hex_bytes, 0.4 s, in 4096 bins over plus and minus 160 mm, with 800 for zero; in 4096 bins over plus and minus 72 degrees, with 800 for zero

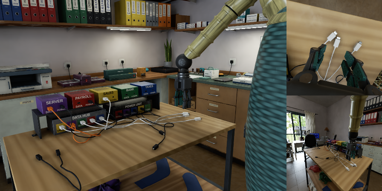R 210 322 1162, -1 100 -2, 51 -1 -86, 58. Base. Camera 398, -1 23 97, 100 2 0

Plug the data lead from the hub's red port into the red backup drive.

8548148278007FF8207B9800800800
